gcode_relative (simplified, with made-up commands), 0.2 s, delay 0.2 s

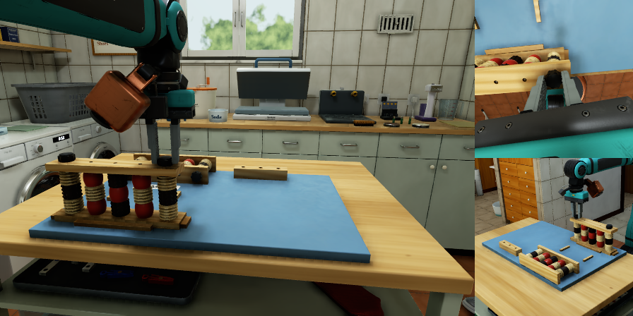R 491 -54 1035, 0 0 -100, 7 -100 0, 26. Camera -37 -218 1180, 96 6 -26, 6 -100 0

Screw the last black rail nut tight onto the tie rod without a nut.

G91 G1 X0.0 Y0.0 Z0.0 A0.0 B0.0 C0.0 S37.9
